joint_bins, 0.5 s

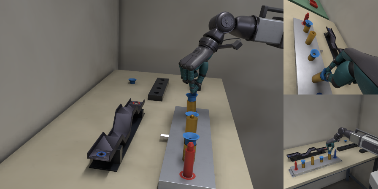R joints -42 96 72 17 -63 -29, 488 472 945, 0 -2 -100, 38 92 -2, 0, tips 15 41 121, 21 55 121, 7 33 71, -8 28 65, -17 31 57. Torso joints 593. Base. Camera 122 1294 1214, 54 -78 -32, -81 -58 4

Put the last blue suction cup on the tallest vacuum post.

128 134 129 127 122 130 89 128 109 128 124 151 128 128 130 136 127 130 136 127 129 135 128 128 128 128
